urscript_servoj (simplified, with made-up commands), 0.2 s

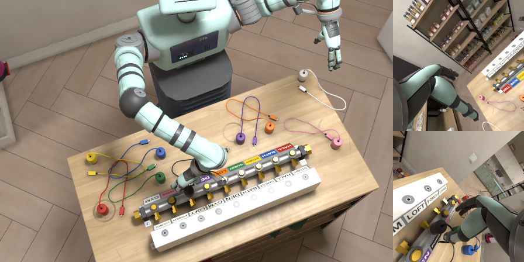R joints 120 40 -115 71 -119 122 -89, 570 -213 173, -3 0 -100, -1 -100 0, 54, tips 13 6 104, 20 72 106, 5 72 105. L joints 136 82 -75 87 145 -126 81, 442 289 490, 0 0 -100, -100 0 0, 81, tips 13 10 103, 18 -89 104, 3 -90 105. Torso joints 255. Base. Camera 970 -275 1572, -38 11 -92, 37 93 -4
right: servoj([2.0969, 0.7032, -2.0095, 1.2417, -2.0833, 2.1288, -1.5469])
right: rq_move(86)
right: set_thumb([0.013, 0.006, 0.104])
right: set_index([0.020, 0.072, 0.106])
right: set_middle([0.005, 0.072, 0.105])
left: servoj([2.3686, 1.4312, -1.3122, 1.5128, 2.5392, -2.1911, 1.4098])
left: rq_move(0)
left: set_thumb([0.013, 0.010, 0.103])
left: set_index([0.018, -0.089, 0.104])
left: set_middle([0.003, -0.090, 0.105])
set_torso([0.255])
set_base([0.000, 0.000, 0.0000])

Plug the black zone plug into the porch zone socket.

right: rq_move(77)
right: set_thumb([0.013, -0.006, 0.104])
right: set_index([0.015, 0.085, 0.105])
right: set_middle([0.004, 0.043, 0.082])
